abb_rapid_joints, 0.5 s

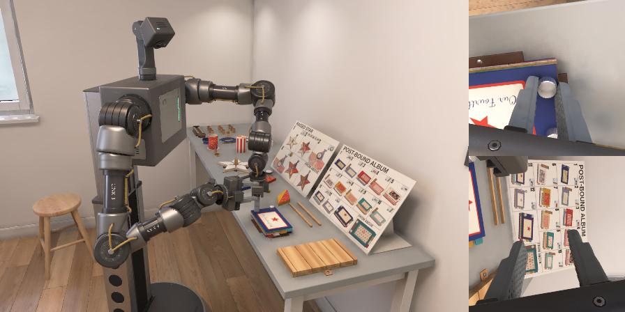R joints -2 25 -21 131 -24 -28 117, 463 -88 196, 72 68 -16, 5 18 98, 43. L joints 93 3 -130 99 -51 -3 -169, 457 75 43, 0 0 -100, -12 99 0, 19. Torso joints 793. Base. Camera 586 -1193 731, -16 93 -34, 98 18 1
T_ROB_R: MoveAbsJ [-1.8,25.3,-21.4,130.8,-24.0,-28.3,117.2], vmax, fine, tool0;
T_ROB_R: g_MoveTo 43.2;
T_ROB_L: MoveAbsJ [93.1,2.8,-129.7,99.2,-50.6,-2.9,-168.6], vmax, fine, tool0;
T_ROB_L: g_MoveTo 19.3;
Set_torso [792.7];
Set_base [0.0,0.0,0.0];

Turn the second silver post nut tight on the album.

T_ROB_L: MoveAbsJ [90.5,4.5,-125.4,98.2,-55.1,-4.4,-143.0], vmax, fine, tool0;
T_ROB_L: g_MoveTo 31.0;
Set_base [0.2,0.0,0.0];
